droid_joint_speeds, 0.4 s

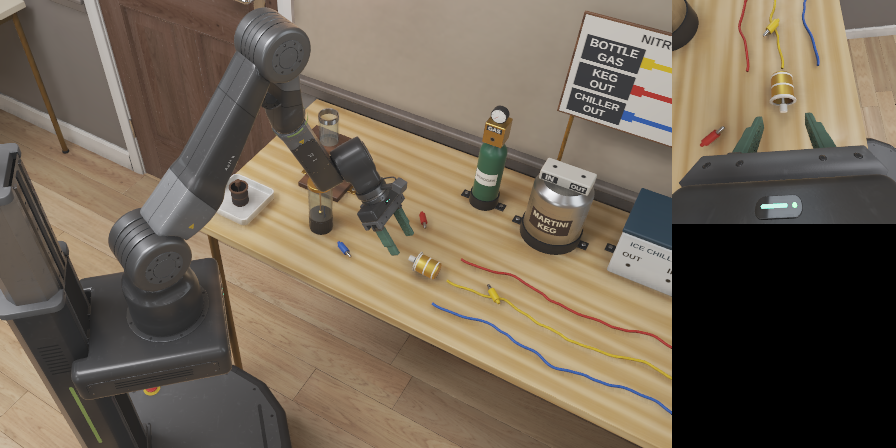R joints -24 50 105 -73 33 -46, 579 86 70, 40 -39 -83, -69 -72 0, 59. Torso joints 441. Base. Camera 223 -890 1184, 14 68 -72, 98 -21 -1

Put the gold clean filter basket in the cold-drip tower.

[0.05, 0.07, -0.01, -0.15, -0.02, 0.12, 0.69, 0.000, 0.000, 0.000, 0.000]
